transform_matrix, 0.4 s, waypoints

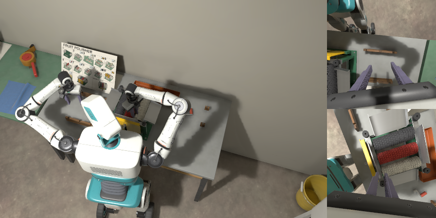R 363 -54 216, 1 0 -100, 82 -57 1, 20. L 384 334 213, 0 0 -100, -9 100 0, 70. Base. Camera -559 -346 1832, 52 6 -85, 15 -99 2
right matrix: 0.567 0.823 0.011 0.363 0.824 -0.567 0.002 -0.054 0.008 0.008 -1.000 0.216; gripper: 0.020
left matrix: -0.996 -0.089 0.004 0.384 -0.089 0.996 0.001 0.334 -0.004 0.001 -1.000 0.213; gripper: 0.070
base: 0.000 0.000 0.000

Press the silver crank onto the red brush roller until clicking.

right matrix: 0.865 0.501 0.008 0.393 0.501 -0.865 -0.003 -0.114 0.006 0.007 -1.000 0.196
left matrix: -0.996 -0.089 0.004 0.384 -0.089 0.996 0.002 0.334 -0.004 0.002 -1.000 0.213
